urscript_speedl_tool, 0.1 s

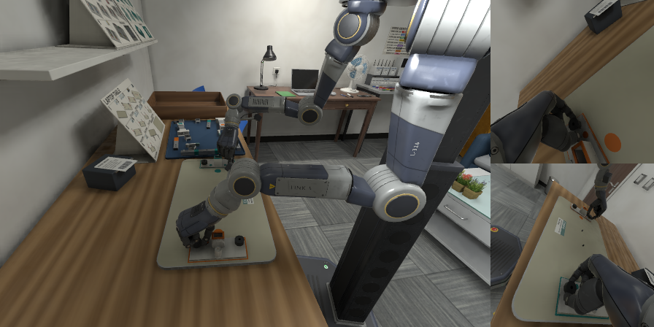R -33 466 809, 1 100 1, -20 1 -98, 9, tips 14 30 124, 15 64 125, 7 44 66, -10 40 59, -21 40 53. L -99 465 390, 0 100 0, 100 0 5, 9, tips 16 -29 124, 15 -63 126, 6 -44 65, -10 -41 58, -21 -41 52. Base. Camera 1298, 3 51 86, 100 -5 0

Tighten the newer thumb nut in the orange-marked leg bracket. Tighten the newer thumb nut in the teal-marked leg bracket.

speedl(in_tool([0.000, 0.003, -0.007, -0.02, 0.05, 1.67]), a=5) # right
rq_move(255) # right
set_thumb([0.000, 0.002, -0.009]) # right
set_index([0.000, 0.000, 0.000]) # right
set_middle([0.000, 0.000, -0.010]) # right
set_ring([0.000, 0.000, 0.000]) # right
set_little([0.000, 0.000, 0.000]) # right
speedl(in_tool([-0.005, -0.006, 0.001, -0.02, -0.08, 1.65]), a=5) # left
rq_move(255) # left
set_thumb([0.000, 0.020, 0.010]) # left
set_index([0.001, -0.011, 0.011]) # left
set_middle([0.000, -0.010, 0.001]) # left
set_ring([-0.010, -0.007, -0.005]) # left
set_little([0.000, 0.000, 0.000]) # left
set_base([0.000, 0.000, 0.00])
